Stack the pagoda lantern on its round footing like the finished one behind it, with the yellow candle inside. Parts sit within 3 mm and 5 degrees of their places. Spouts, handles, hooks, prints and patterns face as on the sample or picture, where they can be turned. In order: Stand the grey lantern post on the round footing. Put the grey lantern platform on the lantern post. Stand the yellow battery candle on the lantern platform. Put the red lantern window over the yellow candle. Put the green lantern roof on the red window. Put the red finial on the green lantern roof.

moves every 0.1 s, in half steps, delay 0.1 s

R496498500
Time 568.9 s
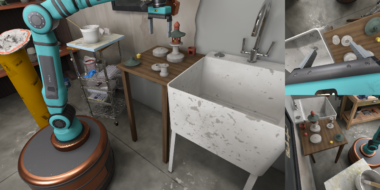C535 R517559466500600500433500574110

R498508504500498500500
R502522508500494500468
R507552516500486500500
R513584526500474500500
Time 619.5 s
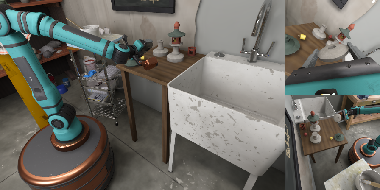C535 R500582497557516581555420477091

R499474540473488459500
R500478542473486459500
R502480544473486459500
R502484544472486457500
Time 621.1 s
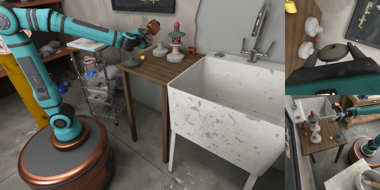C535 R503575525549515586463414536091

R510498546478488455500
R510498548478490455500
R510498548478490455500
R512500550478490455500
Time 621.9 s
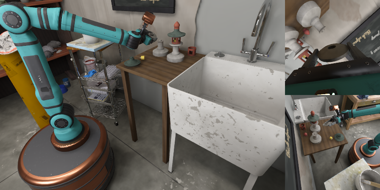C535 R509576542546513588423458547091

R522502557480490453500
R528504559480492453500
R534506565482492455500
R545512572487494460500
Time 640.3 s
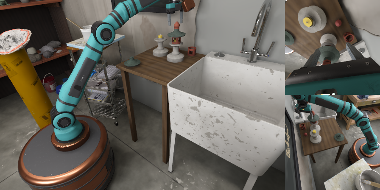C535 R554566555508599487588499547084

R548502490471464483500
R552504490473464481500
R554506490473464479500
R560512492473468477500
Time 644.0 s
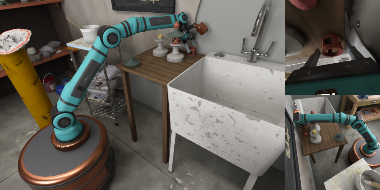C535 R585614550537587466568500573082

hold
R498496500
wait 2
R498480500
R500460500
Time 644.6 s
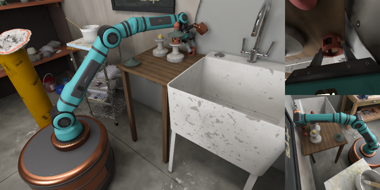C535 R585614550536587466568500573058

R502426500
R504396500
R498370502
R488358504
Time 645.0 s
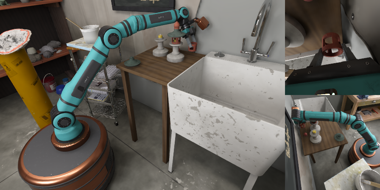C535 R586600550536587466568500573058

R470354507
R456358512
R436368514
R421378521
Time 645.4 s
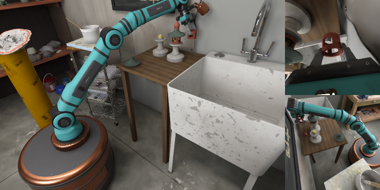C535 R581578552536587466568500573058

R401398528
R383418534500502500500
R369448537500508500500
R361476539500516500500
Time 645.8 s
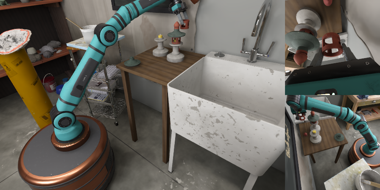C535 R564564557536587466569500573058

R359504537500526500500
R359524535500532500500
R363538531500532500500
R371544527500528502500
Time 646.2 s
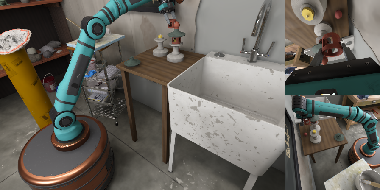C535 R545565562532586461578500563058

R395540520500518502500
R424530513
R456518506
hold
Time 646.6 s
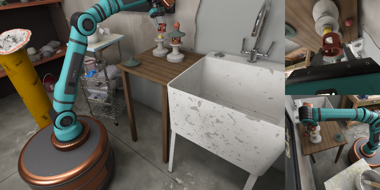C535 R528572565528586458584500555058

hold
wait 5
R500496498
hold
hold
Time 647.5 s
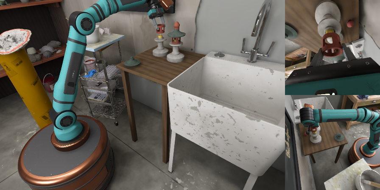C535 R528573565527587458584500555058

R498504498
R498512498
R498524498
R498532498
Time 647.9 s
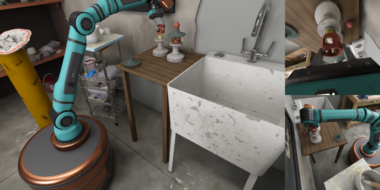C535 R528574565527587458584500555058

R498538498
R498540498
R498536498
R498530498
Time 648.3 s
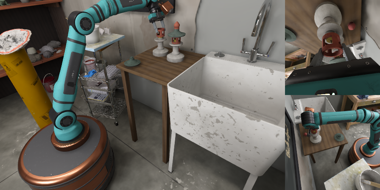C535 R528581565527587458584500555058

R498522498
R498514498
hold
hold
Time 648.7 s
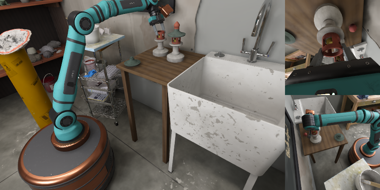C535 R528584565527587458584500555058

hold
R498498500500500500522
hold
hold
R498498498
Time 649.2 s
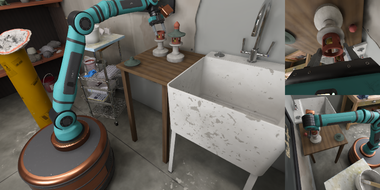C535 R528584565527587458584500555079

R498496498
R498484498
R498466498
R490444494502500500500
R480428487504500502500
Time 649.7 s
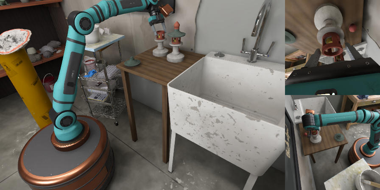C535 R528582565527587458584500555080

R459428473508500504500
R440438458510500508500
R420466443514500509500
R405494431516498511478
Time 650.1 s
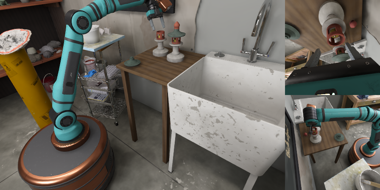C535 R523572562526588461584500555080

R397524426521492515500
R395544426523484517500
R397558428525478519500
R399568432525472519500
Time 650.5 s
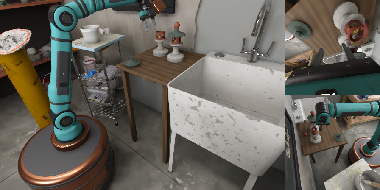C535 R506575550520594473581500559058

R402576433523470519500
R404580435523468521500
R406584437521470521500
R408584437519470521500
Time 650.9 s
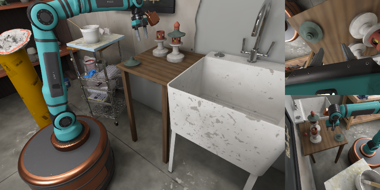C535 R490588539512598488570500572058

R412582439517472519500
R418578441513476518500
R432562450508482512500
R451542462506488508500
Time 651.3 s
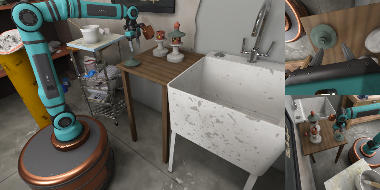C535 R478599531504600497559500581058

R471522477
hold
hold
hold
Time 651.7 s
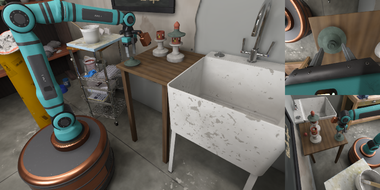C535 R472605526500600500555500584058

hold
R496506498
R496516498500500502500
R496530496
R498534498
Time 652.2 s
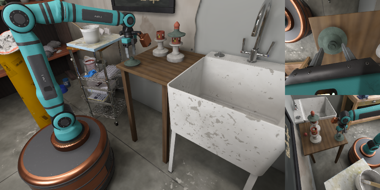C535 R472608526499600500555500584058

R500532498
R500522500
R498512500
hold
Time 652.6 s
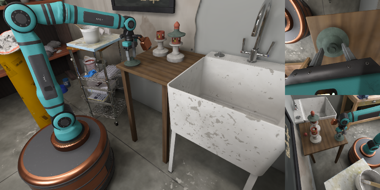C535 R472612525499600500555501584058

R498500498
R498498498500500500466
hold
hold
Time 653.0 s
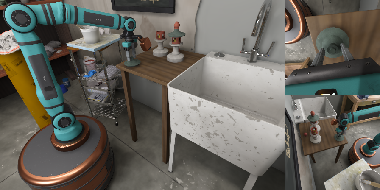C535 R472612525499600500555501584041

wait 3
R502488502
R508476504
R524454513
R541434525
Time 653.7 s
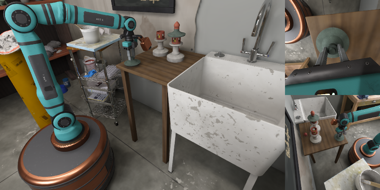C535 R472611526499600500555501584033

R555412536
R562400544
R564392548
R562390552
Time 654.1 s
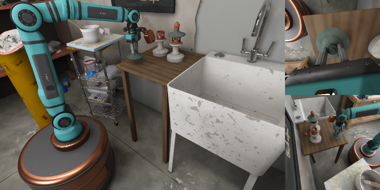C535 R481598531499600500555501584033

R564390554
R564392558
R570398560
R574404561
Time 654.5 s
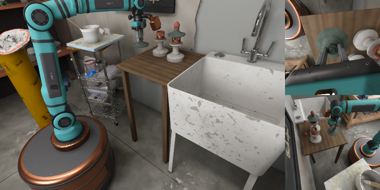C535 R492581540499600500555501584033

R582414565
R588426567
R597444571
R603462572
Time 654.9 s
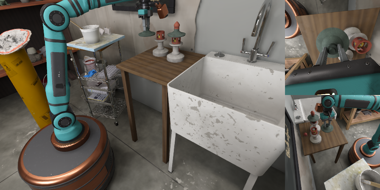C535 R503569549499600500555501584033

R603486574
R595504573
R574514559
R550514544
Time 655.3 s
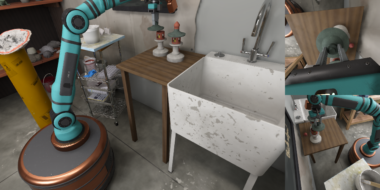C535 R521565562499600500555501584033

R527508523
R508502510500500498500
hold
R498498500
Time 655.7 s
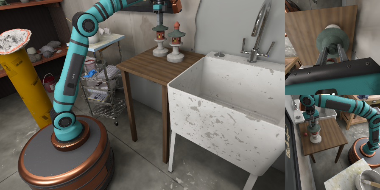C535 R526567567499600500555501584033

hold
hold
hold
R496500498
